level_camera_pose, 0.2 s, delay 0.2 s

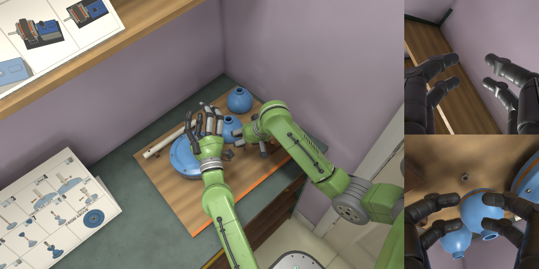R 52 845 549, -27 90 33, -95 -20 -23, 23, tips 18 -20 131, 18 20 130, -18 20 130, -18 -20 130. L -81 615 505, -15 -18 97, -71 70 3, 32, tips 18 24 147, 18 -24 147, -18 -24 147, -18 24 147. Base. Camera 1786, -10 82 57, 99 12 0
R513711387473590533405480477023t500500500i500500500m500500500r500500500 L480654376485482597429570503032t500500500i500500500m500500500r500500500 B500500500

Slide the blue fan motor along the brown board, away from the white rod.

R512714388471589536409486462023 L479667378483506598424563483032
